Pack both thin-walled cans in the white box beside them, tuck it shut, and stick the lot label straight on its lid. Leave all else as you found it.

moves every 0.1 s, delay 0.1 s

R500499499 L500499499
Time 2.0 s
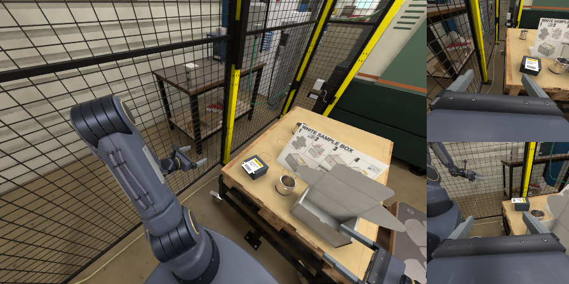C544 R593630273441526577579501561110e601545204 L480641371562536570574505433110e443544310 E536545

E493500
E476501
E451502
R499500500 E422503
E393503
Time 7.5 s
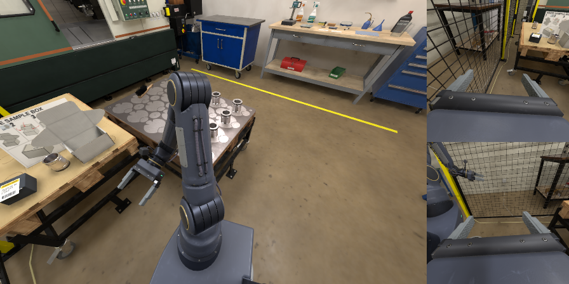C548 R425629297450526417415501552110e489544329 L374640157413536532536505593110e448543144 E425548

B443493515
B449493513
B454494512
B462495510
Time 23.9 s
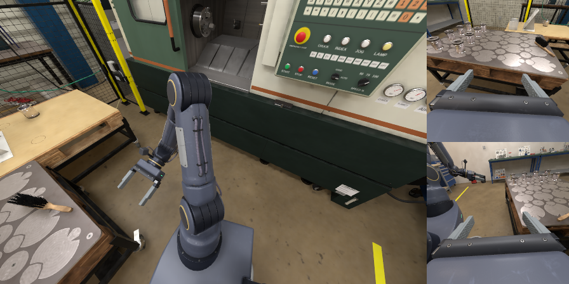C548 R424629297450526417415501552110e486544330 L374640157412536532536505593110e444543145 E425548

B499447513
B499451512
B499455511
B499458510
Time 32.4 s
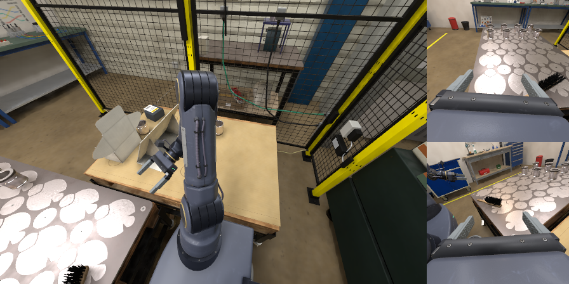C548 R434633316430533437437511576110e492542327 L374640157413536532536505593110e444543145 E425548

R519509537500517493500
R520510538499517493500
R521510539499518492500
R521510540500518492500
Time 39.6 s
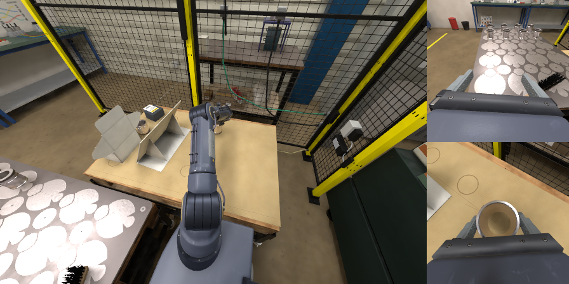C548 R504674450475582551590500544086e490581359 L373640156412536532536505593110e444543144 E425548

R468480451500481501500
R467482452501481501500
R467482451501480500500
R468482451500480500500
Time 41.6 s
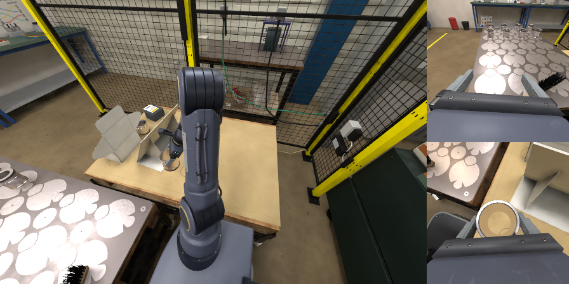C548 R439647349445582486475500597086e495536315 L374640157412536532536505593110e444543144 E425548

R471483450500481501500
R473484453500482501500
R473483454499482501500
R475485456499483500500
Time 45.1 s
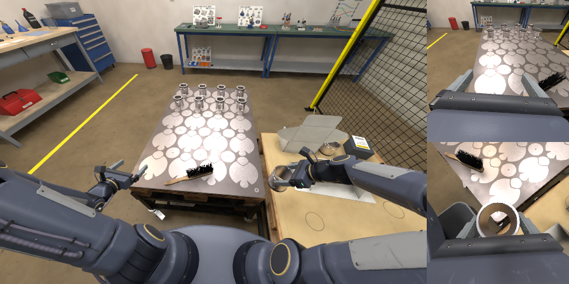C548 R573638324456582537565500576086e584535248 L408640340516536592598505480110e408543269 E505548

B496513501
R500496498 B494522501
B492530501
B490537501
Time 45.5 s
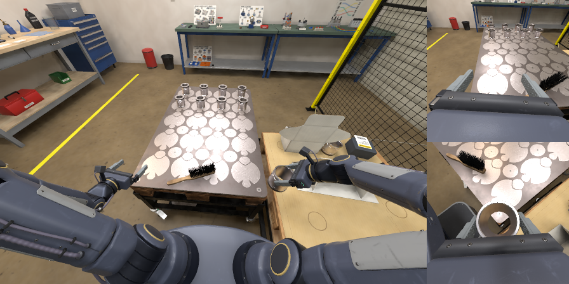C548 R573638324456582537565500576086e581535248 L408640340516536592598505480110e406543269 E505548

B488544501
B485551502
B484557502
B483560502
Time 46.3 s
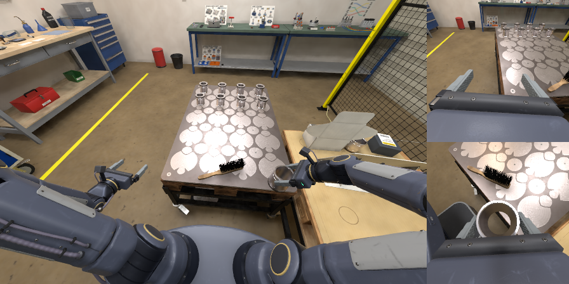C548 R574638324456582537565500576086e580535247 L408640340516536592598505480110e404543268 E505548

B481570502
B480570502
B481567503
B482565502
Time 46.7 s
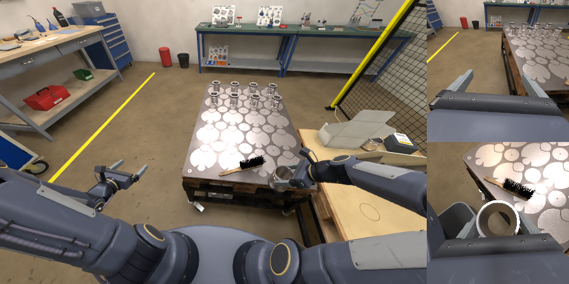C548 R574638324456582537565500576086e580535247 L408640340516536592598505480110e405543268 E505548

B484560502
B485554502
B486550502
B488542501
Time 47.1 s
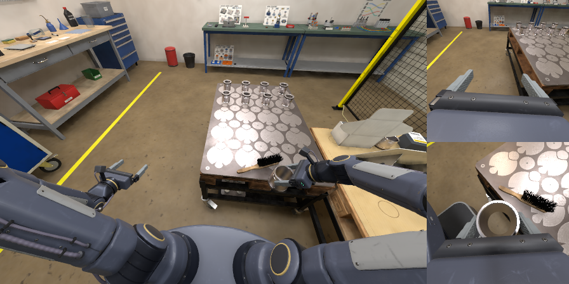C548 R574638324456582537565500576086e582535248 L409640340517536592598505480110e407543269 E505548

B490535501
B492528501
B495520501
B497511500
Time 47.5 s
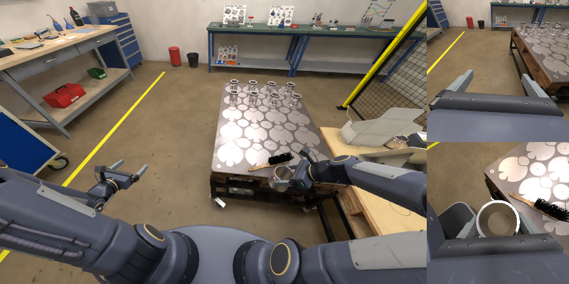C548 R574638324456582537565500576086e584535248 L409640340517536592598505480110e408543269 E505548

B499505500
B502507499
B505514498
B508523497
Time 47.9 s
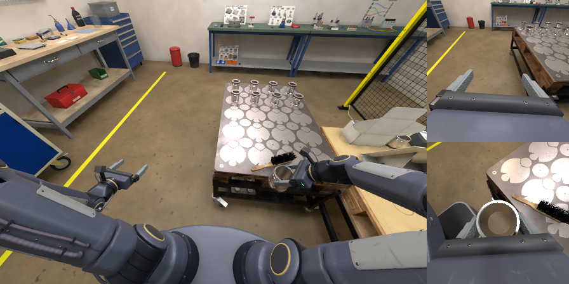C548 R573638324456582537565500576086e583535249 L408640340516536592598505480110e407543270 E505548

B510532496
B512540495
B514546494
B516553493
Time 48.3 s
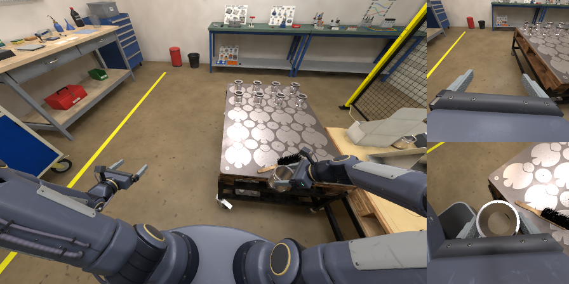C548 R574638324456582537565500576086e581535249 L408640340516536592598505480110e406543270 E505548

B518559492
B520563492
B521565492
B521568491
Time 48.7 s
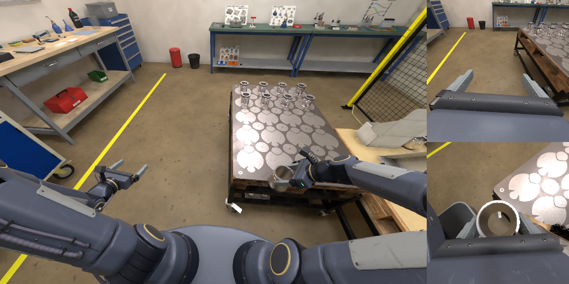C548 R574638324456582537565500576086e581535249 L408640340516536592598505480110e405543271 E505548

B521570491
B522571491
B521567491
B521565491
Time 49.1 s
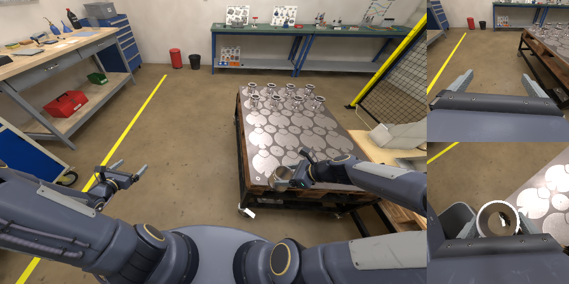C548 R574638324456582537565500576086e582535249 L409640340517536592598505480110e406543271 E505548

B520565491
B518559493
B517555493
B515549494
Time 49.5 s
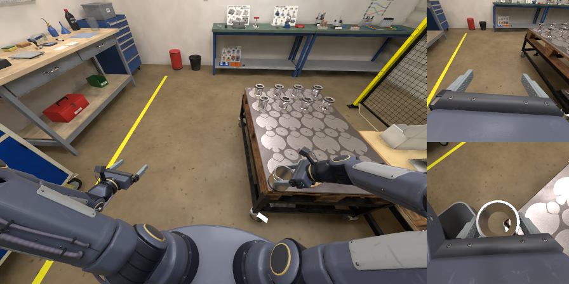C548 R574638324456582537565500576086e581535249 L408640340516536592598505480110e406543270 E505548

B513541494
B510534495
B508525497
B505517498
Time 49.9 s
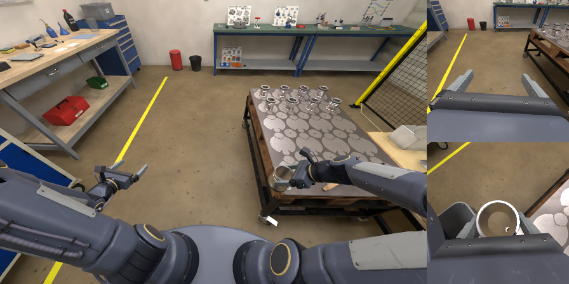C548 R574638323456582537565500576086e583535248 L409640340517536592598505480110e408543269 E505548

B503509499
B503503499
B508503499
B516506497
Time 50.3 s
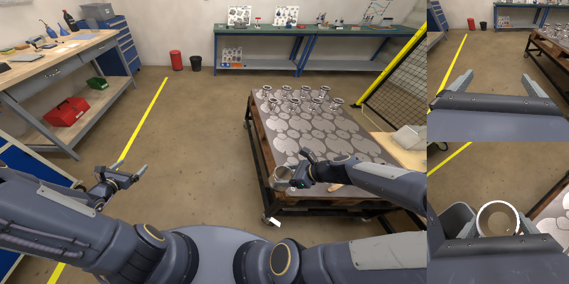C548 R574638324456582537565500576086e584535249 L409640340517536592598505480110e409543270 E505548

B524510495
B531512494
B538515493
B545517492
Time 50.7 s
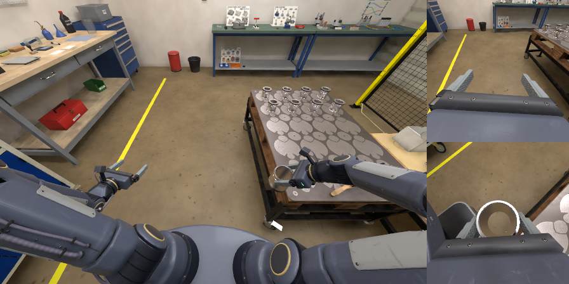C548 R574638324456582537565500576086e583535250 L408640340516536592598505480110e408543272 E505548

B552520490
B556522489
B560524488
B564525488
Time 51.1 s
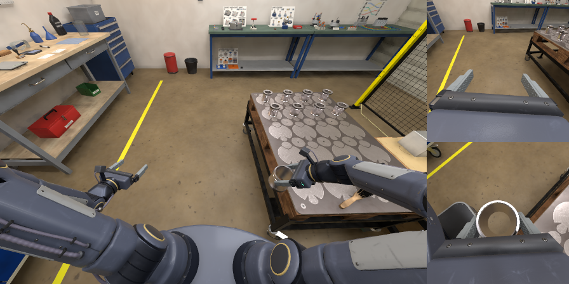C548 R574638324456582537565500576086e583535251 L408640340516536592598505480110e408543273 E505548

B567526488
B568527488
B570528487
B569527487
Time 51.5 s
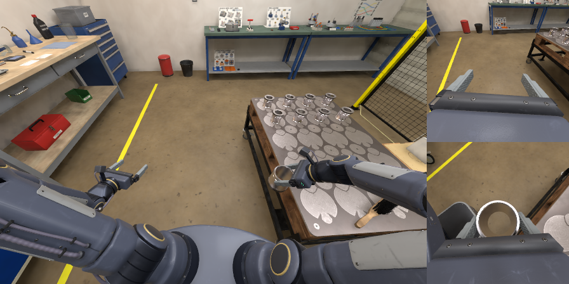C548 R574638324456582537565500576086e583535251 L408640340516536592598505480110e408543273 E505548

B569527487
B565525487
B563525488
B559523489
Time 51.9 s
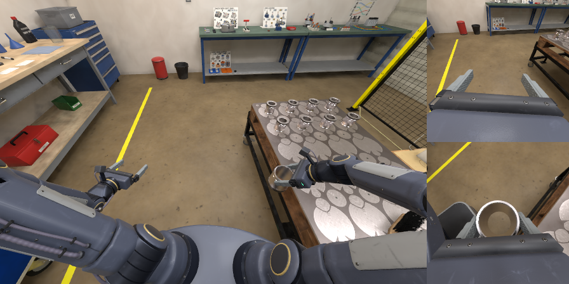C548 R574638323456582537565500576086e583535250 L409640340516536592598505480110e408543272 E505548

B555522490
B548519491
B543517492
B537514493
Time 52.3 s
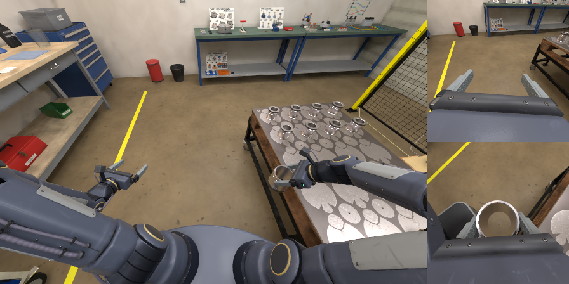C548 R574638323456582537565500576086e583535249 L408640340516536592598505480110e408543271 E505548

B530512494
B521509496
B514506497
B507502499
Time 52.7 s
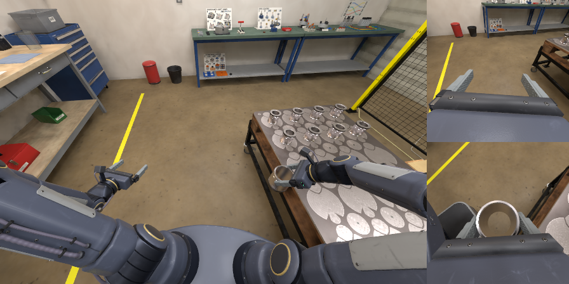C548 R574638323456582537565500576086e584535248 L408640340516536592598505480110e409543269 E505548

B503501499
B505502499
B509504498
B514506497
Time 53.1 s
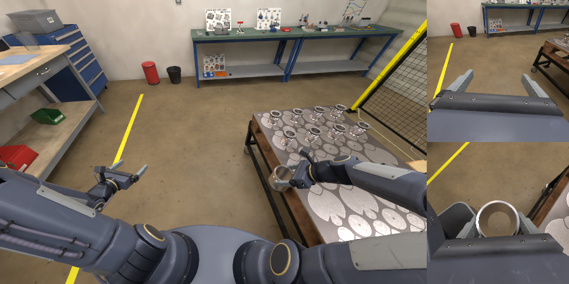C548 R574638324456582537565500576086e584535249 L408640341516536592598505481110e408543270 E505548

B518507496
B523509495
B527511495
B531512494
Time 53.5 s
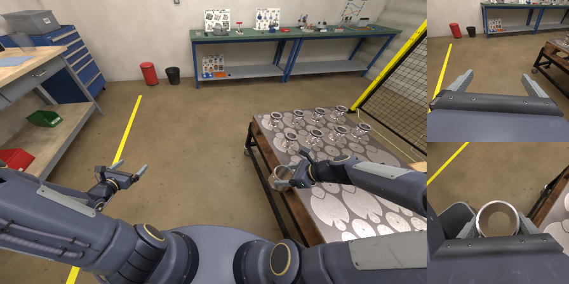C548 R574638324456582537565500576086e583535250 L408640341516536592598505480110e408543271 E505548

B534513493
B539515491
B542517491
B546518491
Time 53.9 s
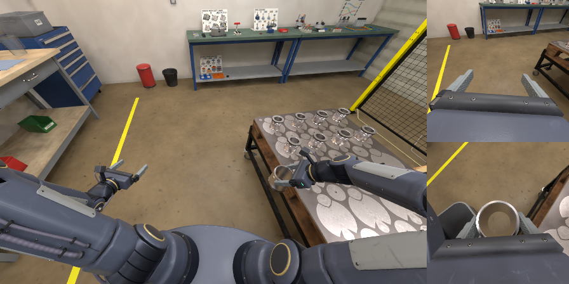C548 R574638324456582537565500576086e583535250 L408640341516536592598505480110e408543272 E505548

B549519490
B553521489
B555522488
B558523488
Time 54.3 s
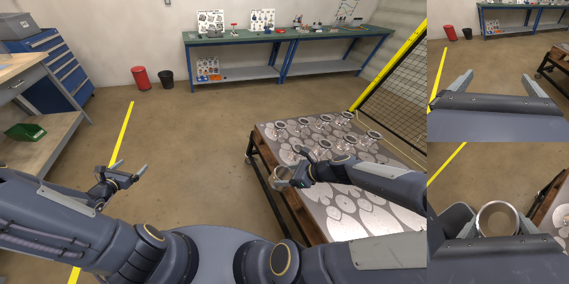C548 R574638324456582537565500576086e583535251 L408640340516536592598505480110e408543273 E505548

B561524487
B564525487
B564525486
B568526486
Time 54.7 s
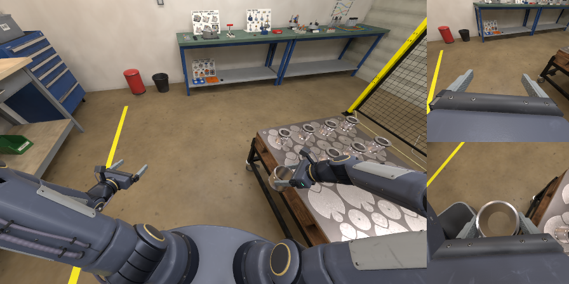C548 R574638324456582537565500576086e583535252 L408640341516536592598505480110e408543274 E505548

B569526486
B570527486
B571528485
B573528484
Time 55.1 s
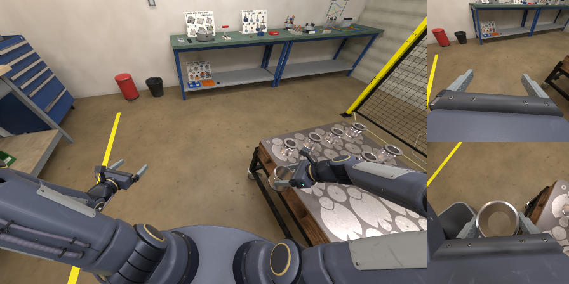C548 R574638324456582537565500576086e583535252 L408640341516536592598505480110e407543274 E505548

B573528484
B574529485
B573529485
B574528485
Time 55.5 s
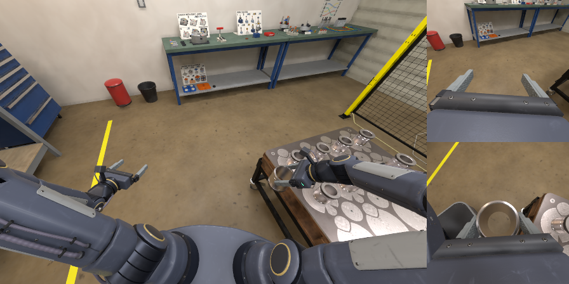C548 R574638324456582537565500576086e583535252 L408640340516536592598505480110e408543274 E505548

B573528485
B574528484
B573528484
B571528485
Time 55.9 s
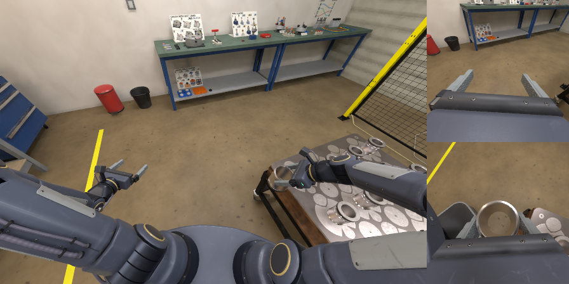C548 R574638324456582537565500576086e583535252 L408640341516536592598505480110e408543274 E505548

B567527486
B566526486
B566525486
B564525487
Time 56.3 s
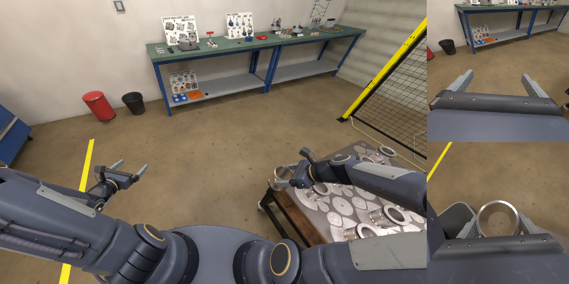C548 R574638324456582537565500576086e583535252 L408640340516536592598505480110e408543274 E505548

B560523488
B558523488
B556522488
B553521489
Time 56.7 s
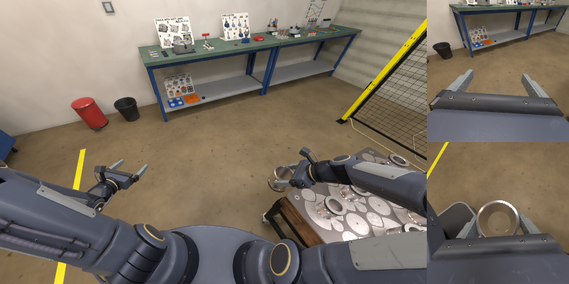C548 R574638324456582537565500576086e583535251 L408640340516536592598505480110e408543272 E505548

B550519490
B546518490
B542517491
B538515492
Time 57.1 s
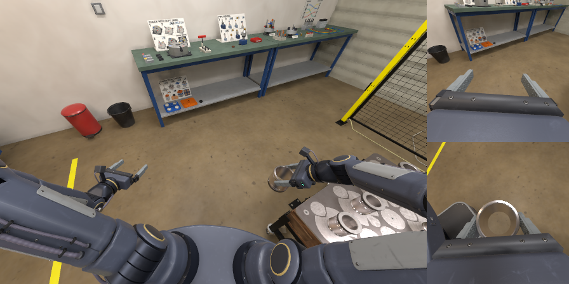C548 R574638323456582537565500576086e583535249 L408640340516536592598505480110e408543271 E505548

B536514493
B532512493
B527511494
B523509495
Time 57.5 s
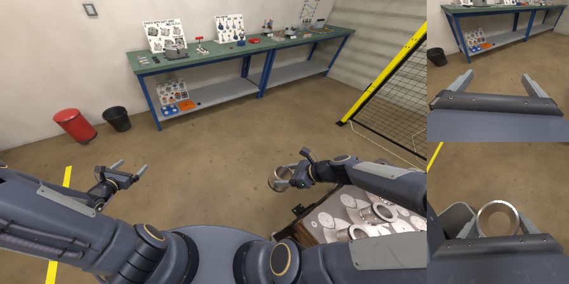C548 R574638323456582537565500576086e584535249 L408640340516536592598505480110e408543270 E505548

B519508496
B514506497
B510504498
B506502499
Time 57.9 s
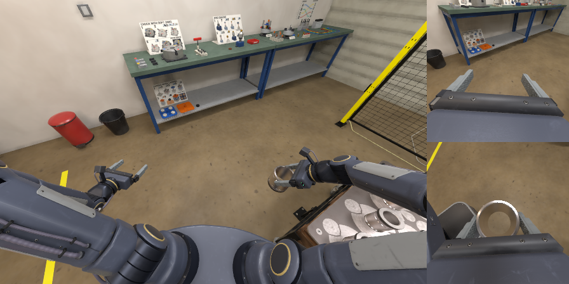C548 R574638323456582537565500576086e584535248 L408640340516536592598505480110e409543269 E505548

hold
hold
hold
B501500499
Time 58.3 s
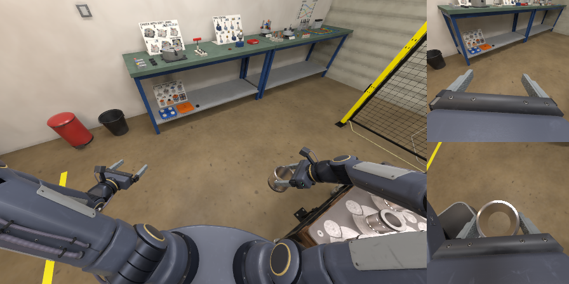C548 R574638324456582537565500576086e584535248 L408640340516536592598505480110e409543269 E505548

B505501497
B512502493
B519504488
B526505483
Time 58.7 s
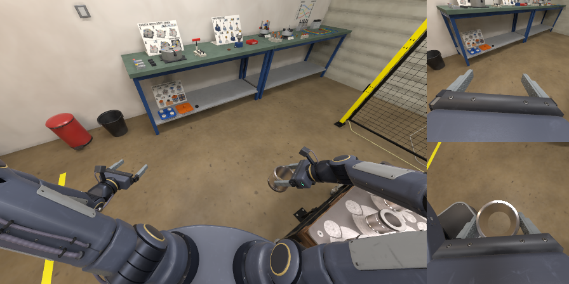C548 R574638324456582537565500576086e584535249 L408640341516536592598505480110e409543271 E505548

B533507479
B540508475
B546508471
B551509468
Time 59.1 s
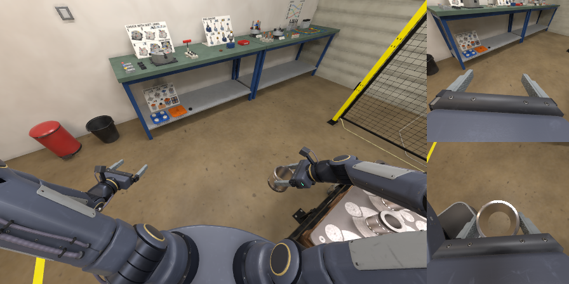C548 R574638324456582537565500576086e584535250 L408640341516536592598505480110e409543273 E505548

B556510465
B561511462
B564511460
B567511458
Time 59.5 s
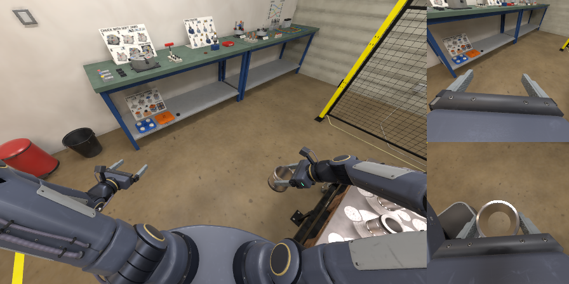C548 R574638324456582537565500576086e584535250 L408640340516536592598505480110e409543274 E505548

B571512455
B574512454
B576513452
B574513453
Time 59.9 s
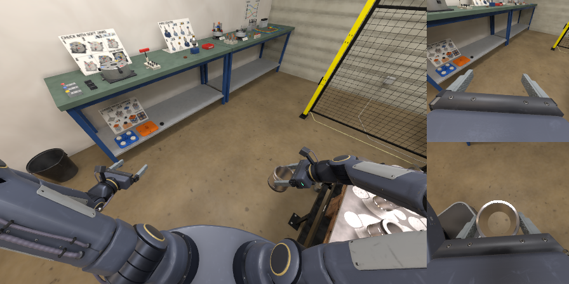C548 R574638324456582537565500576086e584535250 L409640340516536592598505480110e409543274 E505548

B574513453
B574512454
B572511456
B570511456
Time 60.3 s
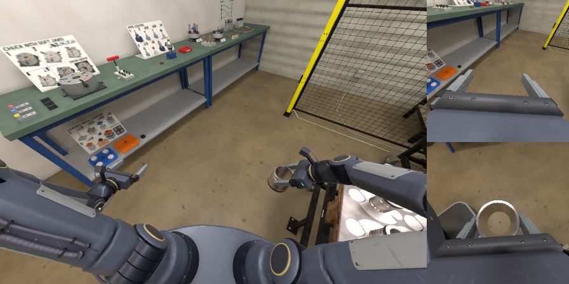C548 R574638324456582537565500576086e584535251 L409640340517536592598505480110e409543275 E505548

B565511459
B562511461
B558511463
B554510466
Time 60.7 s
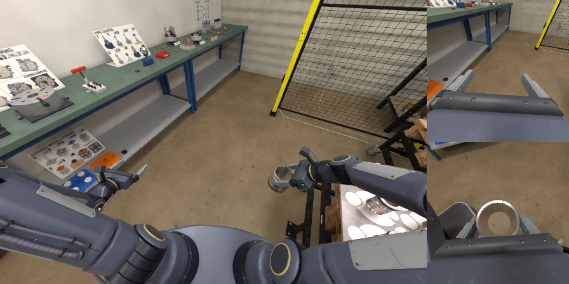C548 R574638323456582537565500576086e584535250 L408640340516536592598505480110e409543273 E505548

B548509469
B542507474
B535506478
B528505482
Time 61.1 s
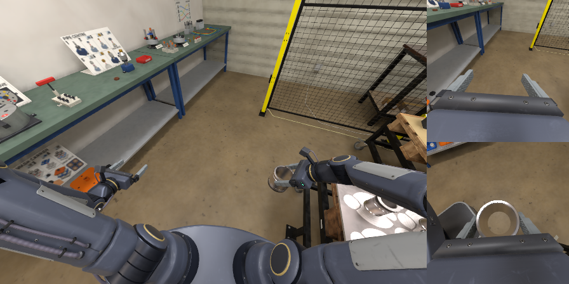C548 R574638323456582537565500576086e584535248 L408640340516536592598505480110e409543271 E505548

B521505486
B514503491
B507502496
B504501498
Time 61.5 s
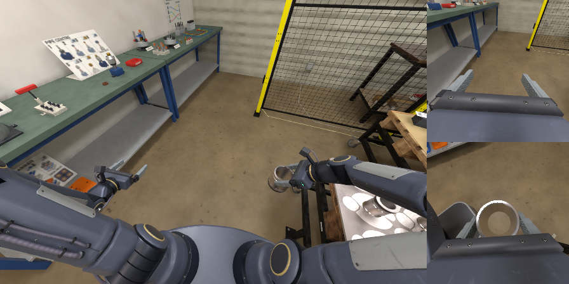C548 R574638323456582537565500576086e584535247 L409640340516536592598505480110e409543269 E505548

B505501498
B509502495
B513503493
B518505490
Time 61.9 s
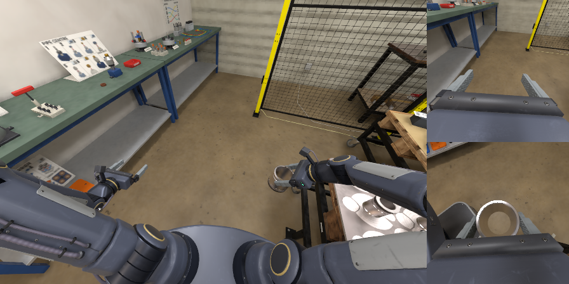C548 R574638324456582537565500576086e584535249 L408640341516536592598505480110e408543271 E505548

B522506488
B527507485
B531508483
B536509480
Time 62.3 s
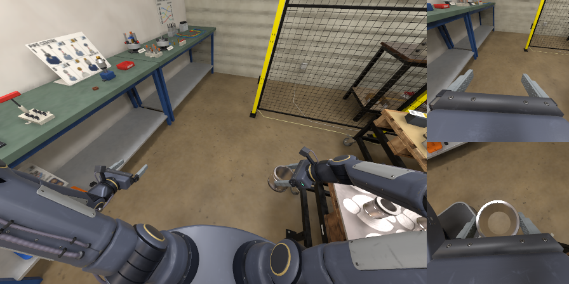C548 R574638324456582537565500576086e584535250 L408640341516536592598505480110e408543272 E505548

B539510478
B543511476
B547512474
B550512472
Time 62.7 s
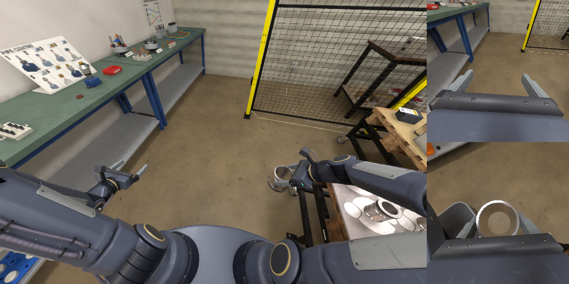C548 R574638324456582537565500576086e584535250 L408640340516536592598505480110e408543273 E505548

B554513470
B556513469
B561515467
B564515465
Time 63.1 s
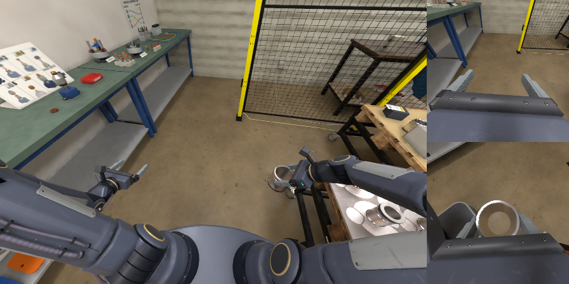C548 R574638324456582537565500576086e584535251 L408640341516536592598505480110e408543274 E505548

B566516464
B567516463
B570517461
B571516461
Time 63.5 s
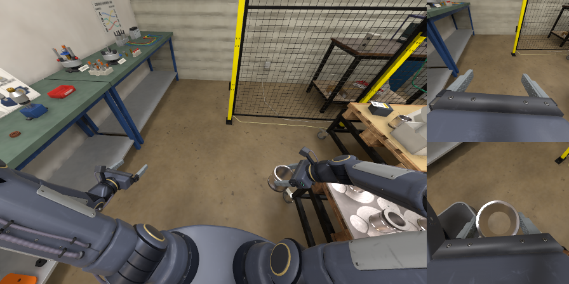C548 R574638324456582537565500576086e584535251 L408640340516536592598505480110e409543274 E505548

B574517460
B575517459
B575517458
B576517458
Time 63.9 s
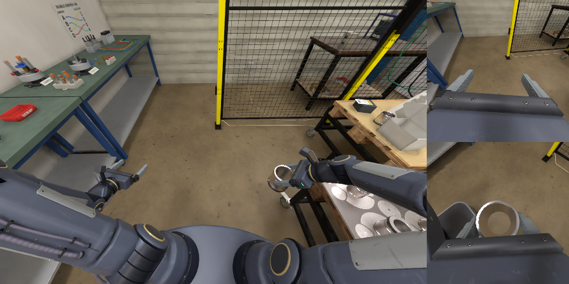C548 R574638324456582537565500576086e584535251 L409640340516536592598505480110e409543274 E505548

B577518458
B576518459
B576518458
B576518458
